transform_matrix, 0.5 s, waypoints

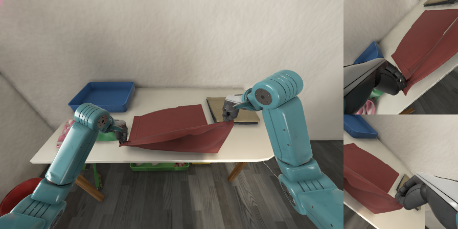R 494 -212 256, 0 0 -100, 100 1 0, 0, tips 11 47 121, 20 51 123, 3 57 125. L 488 217 130, -18 0 -98, -98 -1 18, 0, tips 16 -45 122, 21 -59 126, 4 -54 123. Base. Head 0 42. Camera 141 0 600, 74 0 -67, 0 -100 0
right matrix: -0.010 1.000 0.003 0.494 1.000 0.010 -0.001 -0.212 -0.001 0.003 -1.000 0.256; gripper: 0.000; thumb: 0.011 0.047 0.121; index: 0.020 0.051 0.123; middle: 0.003 0.057 0.125
left matrix: 0.007 -0.984 -0.177 0.488 -1.000 -0.007 -0.002 0.217 0.001 0.177 -0.984 0.130; gripper: 0.000; thumb: 0.016 -0.045 0.122; index: 0.021 -0.059 0.126; middle: 0.004 -0.054 0.123
base: 0.000 0.000 0.000
head: 0.000 0.734

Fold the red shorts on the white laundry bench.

right matrix: 0.000 1.000 -0.001 0.494 1.000 0.000 0.000 -0.213 0.000 -0.001 -1.000 0.256; thumb: 0.019 0.074 0.105; index: 0.019 0.033 0.113; middle: 0.005 0.044 0.118
left matrix: 0.007 -0.984 -0.177 0.488 -1.000 -0.007 -0.001 0.217 0.000 0.177 -0.984 0.130; thumb: 0.020 -0.075 0.104; index: 0.020 -0.032 0.112; middle: 0.005 -0.046 0.119
base: 0.050 0.000 0.000
